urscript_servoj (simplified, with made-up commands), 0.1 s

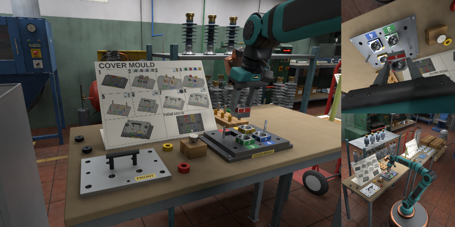R joints 23 -21 119 2 67 -7, 465 -161 142, 25 -7 -97, 27 96 0, 46. Base. Camera 61 385 315, 78 -54 -30, -57 -82 1
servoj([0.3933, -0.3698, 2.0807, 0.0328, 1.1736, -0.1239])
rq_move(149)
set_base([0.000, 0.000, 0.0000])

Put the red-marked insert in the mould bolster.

servoj([0.3935, -0.3708, 2.0793, 0.0331, 1.1746, -0.1241])
rq_move(172)
set_base([0.004, -0.025, 0.0321])
